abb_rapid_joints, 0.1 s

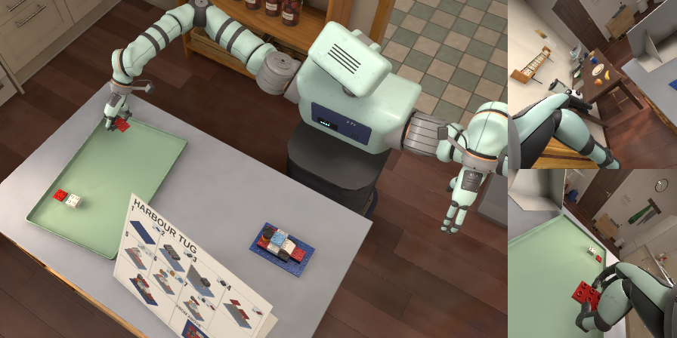R joints 115 125 -102 99 117 -62 22, 454 -575 104, 0 1 -100, 99 -16 0, 16, tips 14 19 91, 15 58 91, 5 37 54. L joints 151 105 -76 118 159 -142 114, 370 329 336, 0 0 -100, -97 -26 0, 81, tips 13 10 103, 18 -89 104, 3 -90 105. Torso joints 144. Base. Camera 945 186 1199, -44 -26 -86, -51 86 0
T_ROB_R: MoveAbsJ [115.4,125.0,-102.1,98.7,117.2,-62.4,22.5], vmax, fine, tool0;
T_ROB_R: g_MoveTo 15.7;
T_ROB_R: Set_thumb [14.2,19.1,91.0];
T_ROB_R: Set_index [15.0,58.1,91.4];
T_ROB_R: Set_middle [5.4,36.6,53.6];
T_ROB_L: MoveAbsJ [150.6,105.3,-76.2,118.5,159.5,-141.7,114.0], vmax, fine, tool0;
T_ROB_L: g_MoveTo 80.6;
T_ROB_L: Set_thumb [12.8,10.3,103.3];
T_ROB_L: Set_index [17.8,-89.0,104.3];
T_ROB_L: Set_middle [3.5,-89.5,105.2];
Set_torso [143.6];
Set_base [0.0,0.0,0.0];

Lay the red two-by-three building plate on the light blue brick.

T_ROB_R: MoveAbsJ [113.2,124.5,-98.2,108.1,112.8,-63.0,33.9], vmax, fine, tool0;
T_ROB_R: g_MoveTo 0.9;
T_ROB_R: Set_thumb [14.8,29.0,87.9];
T_ROB_R: Set_index [16.0,47.1,86.4];
T_ROB_R: Set_middle [5.4,37.6,52.7];
T_ROB_L: Set_thumb [12.7,10.3,103.3];
Set_base [0.1,0.2,0.0];
